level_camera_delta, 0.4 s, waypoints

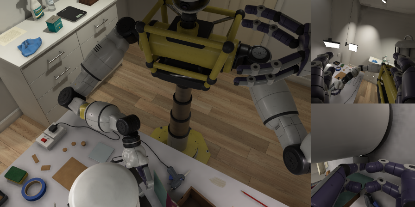R -68 1194 465, 17 73 -66, -31 68 67, 0, tips 0 0 235, 29 18 174, -29 18 173, -29 -18 173. L 278 468 642, -96 7 27, 25 -25 94, 202, tips 29 117 235, 29 -117 234, -29 -117 234, -29 117 234. Camera 1257, 0 76 65, 100 0 0

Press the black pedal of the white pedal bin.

R500547500501500501500t500500500i500501500m500501500r500499500 L500500500
